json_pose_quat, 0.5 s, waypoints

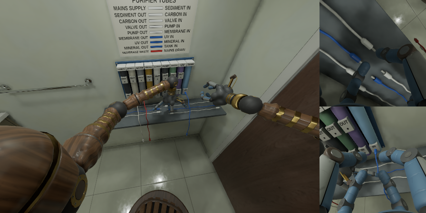R 772 -133 1159, 78 50 -36, -8 -49 -87, 40, tips 0 -30 179, 30 0 179, 0 30 179, -30 0 179. L 784 108 902, 0 0 -100, -92 -40 0, 25, tips 0 22 179, 146 0 157, 0 -22 178, -146 0 157. Base. Head 15 44. Camera 118 20 1586, 69 19 -70, 26 -97 0
{"right": {"position": [0.772, -0.133, 1.159], "rotation": [0.436, -0.786, 0.251, -0.359], "gripper": 0.040, "thumb": [0.000, -0.030, 0.179], "index": [0.030, 0.000, 0.179], "middle": [0.000, 0.030, 0.179], "ring": [-0.030, 0.000, 0.179]}, "left": {"position": [0.784, 0.108, 0.902], "rotation": [0.001, -0.835, 0.550, 0.002], "gripper": 0.025, "thumb": [0.000, 0.022, 0.179], "index": [0.146, 0.000, 0.157], "middle": [0.000, -0.022, 0.178], "ring": [-0.146, 0.000, 0.157]}, "base": [0.000, 0.000, 0.000], "head": [0.263, 0.766]}

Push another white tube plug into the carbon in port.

{"right": {"position": [0.772, -0.133, 1.160], "thumb": [0.000, -0.030, 0.178], "ring": [-0.030, 0.000, 0.178]}, "left": {"position": [0.785, 0.102, 0.882], "rotation": [0.001, -0.835, 0.550, 0.001], "gripper": 0.024, "thumb": [0.000, 0.023, 0.179], "index": [0.145, 0.000, 0.158]}, "head": [0.261, 0.767]}
